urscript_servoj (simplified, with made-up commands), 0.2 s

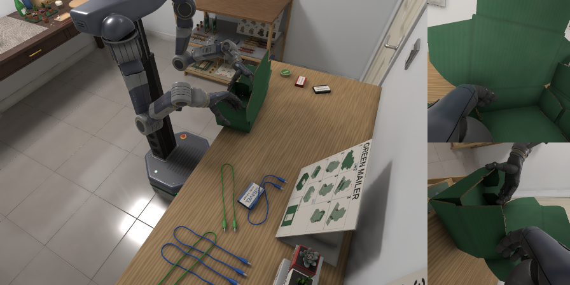R joints 38 30 -27 109 59 -91 -93, 508 -174 149, 70 6 -71, -7 100 1, 65, tips 15 7 124, 21 87 125, 5 88 126, -13 87 122, -28 89 109. L joints 34 -7 -27 115 44 -62 6, 449 68 71, 16 -75 -64, -98 -7 -16, 96, tips 17 20 119, 21 -107 123, 5 -110 122, -8 -111 120, -30 -108 100. Torso joints 631. Base. Camera 810 -816 848, -33 54 -77, 88 47 -5
right: servoj([0.6714, 0.5193, -0.4772, 1.9007, 1.0375, -1.5957, -1.6196])
right: rq_move(82)
right: set_thumb([0.015, 0.007, 0.124])
right: set_index([0.021, 0.087, 0.125])
right: set_middle([0.005, 0.088, 0.126])
right: set_ring([-0.013, 0.087, 0.122])
right: set_little([-0.028, 0.089, 0.109])
left: servoj([0.5870, -0.1169, -0.4781, 2.0142, 0.7598, -1.0861, 0.1081])
left: rq_move(0)
left: set_thumb([0.017, 0.020, 0.119])
left: set_index([0.021, -0.107, 0.123])
left: set_middle([0.005, -0.110, 0.122])
left: set_ring([-0.008, -0.111, 0.120])
left: set_little([-0.030, -0.108, 0.100])
set_torso([0.631])
set_base([0.000, 0.000, 0.0000])

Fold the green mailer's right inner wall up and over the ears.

right: servoj([0.6705, 0.5218, -0.4788, 1.8974, 1.0357, -1.5948, -1.6196])
right: set_middle([0.005, 0.087, 0.126])
left: servoj([0.5864, -0.1105, -0.4804, 1.9928, 0.7703, -1.0932, 0.1153])
left: set_thumb([0.015, 0.022, 0.118])
left: set_index([0.021, -0.109, 0.122])
left: set_middle([0.004, -0.110, 0.123])
left: set_ring([-0.012, -0.106, 0.122])
left: set_little([-0.028, -0.104, 0.103])
set_base([0.000, 0.000, -0.0006])
